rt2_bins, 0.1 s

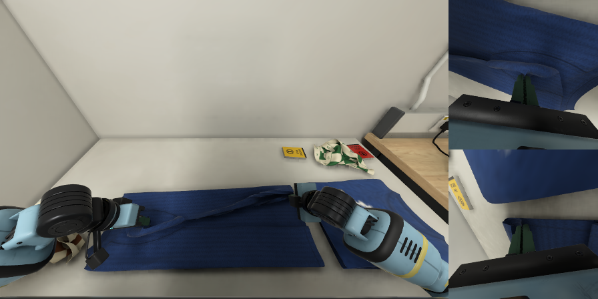R 459 -254 873, 57 0 -82, -82 -1 -57, 2. L 356 243 917, 28 -24 -93, -1 97 -25, 2. Base. Head 0 42. Camera 166 0 1381, 74 0 -67, 0 -100 0

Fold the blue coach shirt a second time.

0 128 128 128 128 128 128 255 134 127 136 131 127 127 254 128 128 128 128 128
